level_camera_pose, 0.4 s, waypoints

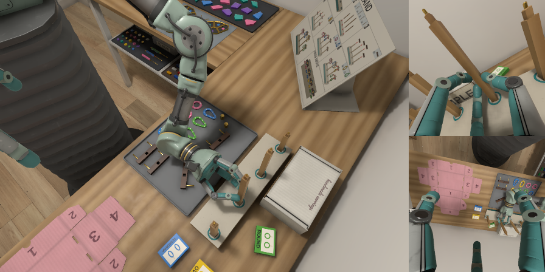R -290 254 167, 0 100 0, 87 0 50, 142, tips 0 -82 147, 71 41 147, -71 41 147. L 69 599 197, 77 1 -64, -64 6 -77, 18, tips 0 18 146, 13 -9 146, -15 -7 145. Base. Camera 690, -3 86 52, 100 3 0
R427563292500600500587500550142t500500500i500500500m500500500 L517650299577501436436506423018t500500500i500500500m500500500 B500500500

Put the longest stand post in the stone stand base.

L517651299577501436436506424003t500494497i500503499m502504498
